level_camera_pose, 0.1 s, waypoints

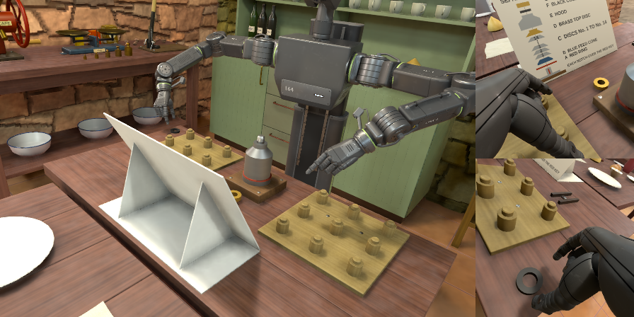R -240 533 1390, 30 95 -6, -21 1 -98, 36, tips 13 6 105, 13 73 106, 5 36 62, -9 34 55, -18 33 50. L 257 426 836, -33 85 42, 79 0 61, 59, tips 13 9 104, 12 -88 104, 5 -37 62, -8 -34 55, -18 -33 50. Base. Camera 1346, 3 45 89, 100 -8 0
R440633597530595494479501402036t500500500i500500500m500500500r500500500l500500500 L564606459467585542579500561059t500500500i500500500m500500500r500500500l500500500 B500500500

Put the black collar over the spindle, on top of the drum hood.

R444640596531595495479501402029t500508500i500492500r500500499l501500500 L564607459467584542579500561059l500500499
